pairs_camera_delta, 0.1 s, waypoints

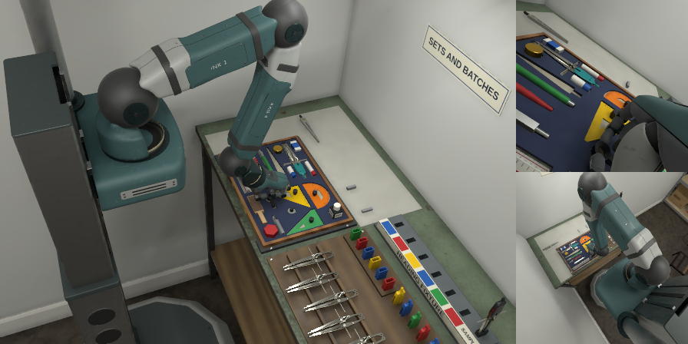R 35 73 1442, -7 62 78, 96 -17 22, 8, tips 18 30 106, 18 63 108, 7 44 70. Base. Camera 1893, 3 -72 -70

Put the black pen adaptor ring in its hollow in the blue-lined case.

position x=+0 y=+1 z=-3 rotation rx=-3.8 ry=-3.2 rz=-5.2 grip=-3 thumb thumb_x=+0 thumb_y=+1 thumb_z=+0 index index_x=+0 index_y=-3 index_z=-2 middle middle_x=+0 middle_y=+0 middle_z=-4 | base forward=+0 left=+0 turn_left=+0.0
